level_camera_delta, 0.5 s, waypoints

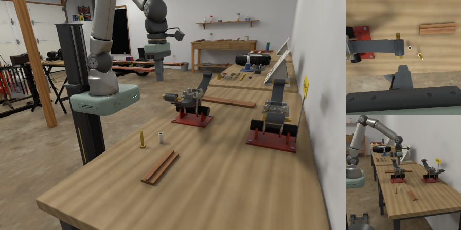R -53 159 776, 1 100 0, -42 0 -91, 0. Base. Camera 1216, -1 37 93, 100 3 0

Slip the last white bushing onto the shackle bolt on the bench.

R495520480513445481515 B500501500
